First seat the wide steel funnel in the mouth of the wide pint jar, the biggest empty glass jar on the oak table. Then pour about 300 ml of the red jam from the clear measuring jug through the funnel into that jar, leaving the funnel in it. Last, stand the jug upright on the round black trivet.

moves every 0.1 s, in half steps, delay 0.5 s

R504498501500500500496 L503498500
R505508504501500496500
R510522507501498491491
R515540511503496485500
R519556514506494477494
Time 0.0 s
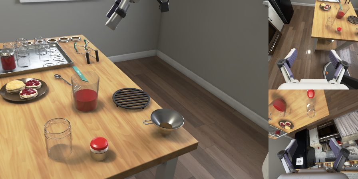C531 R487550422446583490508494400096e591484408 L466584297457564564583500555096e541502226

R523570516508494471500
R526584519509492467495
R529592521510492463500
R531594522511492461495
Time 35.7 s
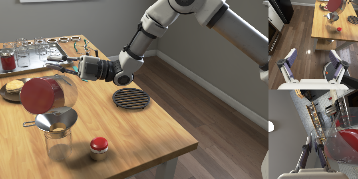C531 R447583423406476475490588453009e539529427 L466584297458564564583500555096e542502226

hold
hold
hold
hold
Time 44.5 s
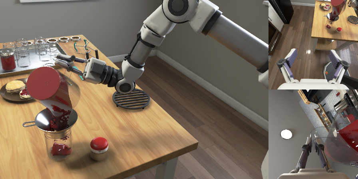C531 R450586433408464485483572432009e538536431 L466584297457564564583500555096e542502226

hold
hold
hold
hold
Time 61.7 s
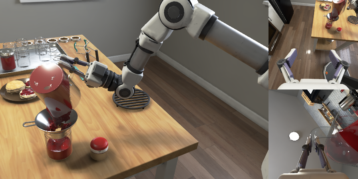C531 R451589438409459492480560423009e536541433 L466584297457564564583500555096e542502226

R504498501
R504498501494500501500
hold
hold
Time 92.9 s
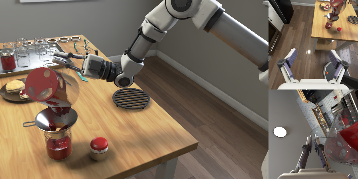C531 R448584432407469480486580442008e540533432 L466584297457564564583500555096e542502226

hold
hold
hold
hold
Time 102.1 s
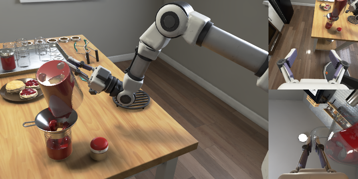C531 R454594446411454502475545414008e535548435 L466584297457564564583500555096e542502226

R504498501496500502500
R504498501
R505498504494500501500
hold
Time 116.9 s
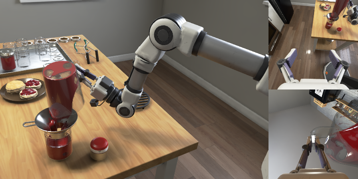C531 R457602451415450517468523408008e531556432 L466584297457564564583500555096e542502226

R492474484516496494500
R493472483518496496500
R492472480519496494500
R494472478521494495500
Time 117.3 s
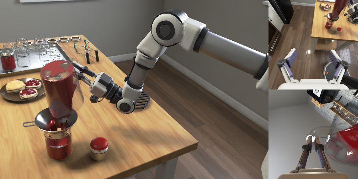C531 R456599449413451511471532410008e533552434 L466584297457564564583500555096e541502226

R493472475521494495500
R492472474522496494500
R491472471524498495500
R492474470524496495500
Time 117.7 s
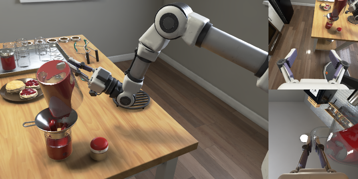C531 R454594446411454502475546415008e535547435 L466584297457564564583500555096e541502226

R493476468525496493500
R495478466526498494500
R494478464526498494500
R494480461526498494500
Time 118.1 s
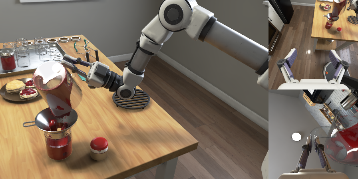C531 R451589440409460491480563425008e537541434 L466584297457564564583500555096e541502226

R492482457527496493500
R492486457527494493500
R492488457528492495500
R493492455528492495500
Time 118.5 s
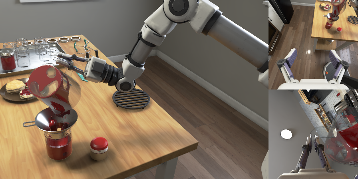C531 R450585434407466483484576437008e539534432 L466584297457564564583500555096e541502226

R494494456528492495500
R496496455528490495500
R497498453528488495500
R498500454527488497500
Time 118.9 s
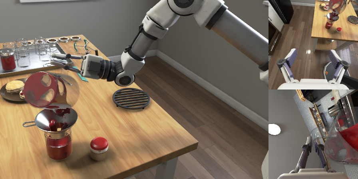C531 R447582424407477473491589456008e540529428 L466584297457564564583500555096e541502226

R502502457527488497500
R503502458528488498500
R505504459527488500500
R508506459526488499500
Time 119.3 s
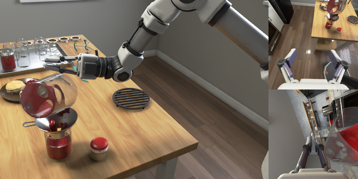C531 R445582416408485464495596473008e540525423 L466584297457564564583500555096e541502226

R508508461523488499500
R511506464524486500500
R513506465523486502500
R513506468522488501500
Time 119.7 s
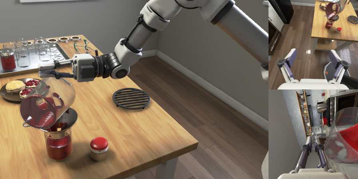C531 R445583407411496455499600493008e540522419 L466584297457564564583500555096e541502226

R514506471519488501500
R514506473519488501500
R515504476519490501500
R515502479518492503500
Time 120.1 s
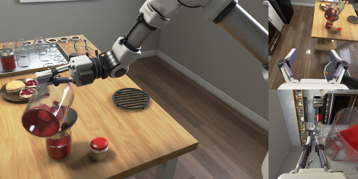C531 R446585399415505447499599510008e540520415 L466584297457564564583500555096e541502226

R516500482516492502500
R513498485513492502500
R509496491509494501500
hold
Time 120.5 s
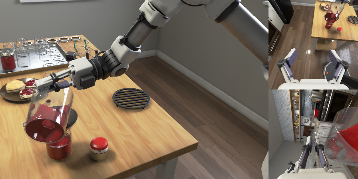C531 R448587393420512441497597524008e541519411 L466584297457564564583500555096e541502226

hold
hold
R503498502502500501500
hold
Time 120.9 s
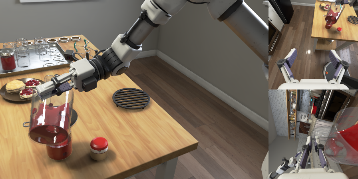C531 R450588388423518439494594534008e541517409 L466584297457564564583500555096e541502226

hold
R504496501
hold
hold
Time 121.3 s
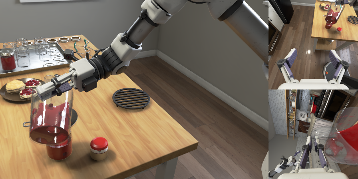C531 R450588389423518438494594535008e541517409 L466584297457564564583500555096e541502226

hold
hold
R509498494507498500500
R514498488513494502500
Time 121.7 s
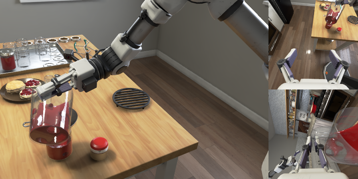C531 R450588389423518438494593535008e541517409 L466584297457564564583500555096e541502226

R520498482518490503500
R521498481521488505500
R524500480523486506500
R526500482525486506500
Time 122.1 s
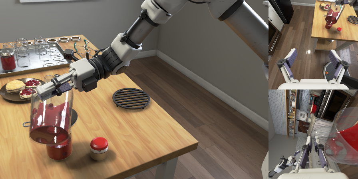C531 R450588388423518438494593535008e542516409 L466584297457564564583500555096e541502226

R528498481527484507500
R532498483530484509500
R533498485531482512500
R535502486531482512500
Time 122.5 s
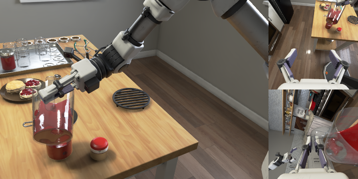C531 R454588384428525436488587548008e543514406 L466584297457564564583500555096e541502226

R537502487531482512500
R537504490529482514500
R536504491528482513500
R536508494527484514500
